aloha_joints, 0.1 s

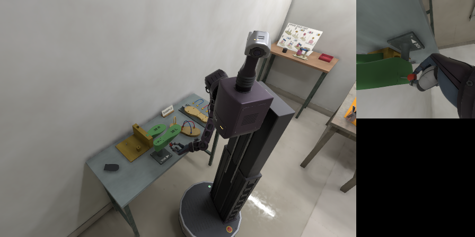R joints -27 25 -39 87 -94 -60 -19, 268 -228 932, 75 -60 28, 53 30 -79, 4, tips 10 28 104, 13 50 105, 6 38 53, -9 36 47, -18 35 43. Torso joints 911. Base. Camera 495 529 1939, -24 -68 -70, -95 31 2
[-0.463, 0.434, -0.689, 1.517, -1.646, -1.046, -0.329, 0.05, 0.010, 0.028, 0.104, 0.013, 0.050, 0.105, 0.006, 0.038, 0.053, -0.009, 0.036, 0.047, -0.018, 0.035, 0.043, 0.911, 0.000, 0.000, 0.000]

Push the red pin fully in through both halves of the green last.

[-0.449, 0.460, -0.669, 1.511, -1.626, -1.029, -0.315, 0.00, 0.021, 0.064, 0.084, 0.021, 0.015, 0.083, 0.006, 0.038, 0.053, -0.009, 0.036, 0.046, -0.018, 0.034, 0.044, 0.911, 0.000, 0.000, 0.000]
